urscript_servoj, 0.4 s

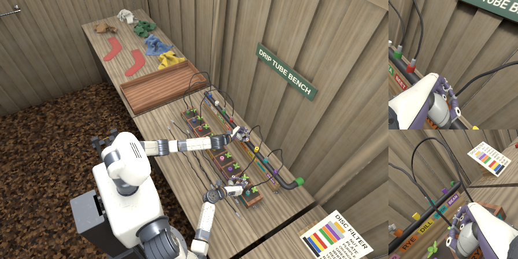R joints 14 12 -47 93 -51 -50 153, 601 -15 920, 76 59 -29, 61 -79 0, 1, tips 18 35 106, 20 56 108, 7 45 62, -10 43 56, -22 42 51. L joints 35 18 -35 76 -18 -36 127, 775 152 997, 74 -56 -37, -62 -79 -5, 1, tips 19 -35 107, 18 -57 109, 6 -45 63, -10 -43 55, -22 -42 50. Torso joints 784. Base. Camera 81 -449 2204, 28 53 -80, 88 -48 -1
servoj([0.2417, 0.2040, -0.8280, 1.6191, -0.8892, -0.8738, 2.6717]) # right
rq_move(252) # right
set_thumb([0.018, 0.035, 0.106]) # right
set_index([0.020, 0.056, 0.108]) # right
set_middle([0.007, 0.045, 0.062]) # right
set_ring([-0.010, 0.043, 0.056]) # right
set_little([-0.022, 0.042, 0.051]) # right
servoj([0.6143, 0.3072, -0.6024, 1.3192, -0.3198, -0.6359, 2.2144]) # left
rq_move(251) # left
set_thumb([0.019, -0.035, 0.107]) # left
set_index([0.018, -0.057, 0.109]) # left
set_middle([0.006, -0.045, 0.063]) # left
set_ring([-0.010, -0.043, 0.055]) # left
set_little([-0.022, -0.042, 0.050]) # left
set_torso([0.784])
set_base([0.000, 0.000, 0.0000])

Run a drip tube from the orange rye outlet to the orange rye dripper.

servoj([0.2658, 0.2075, -0.8245, 1.6618, -0.7893, -0.9270, 2.5540]) # right
rq_move(239) # right
set_thumb([0.018, 0.032, 0.107]) # right
set_index([0.019, 0.060, 0.108]) # right
set_middle([0.007, 0.046, 0.062]) # right
set_ring([-0.010, 0.043, 0.055]) # right
servoj([0.6384, 0.3081, -0.6044, 1.3285, -0.2849, -0.6603, 2.1873]) # left
rq_move(235) # left
set_thumb([0.019, -0.031, 0.107]) # left
set_index([0.018, -0.061, 0.108]) # left
set_ring([-0.010, -0.043, 0.056]) # left
set_little([-0.022, -0.042, 0.051]) # left
set_base([0.000, 0.000, 0.0002])
